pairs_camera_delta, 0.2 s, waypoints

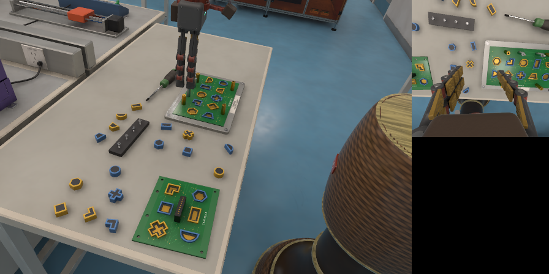R -43 -163 727, -10 75 65, 16 -64 76, 73. Camera 531, 11 -75 -65

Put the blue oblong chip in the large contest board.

position x=-39 y=+43 z=+25 rotation rx=+0.6 ry=-5.3 rz=-3.8 grip=-40
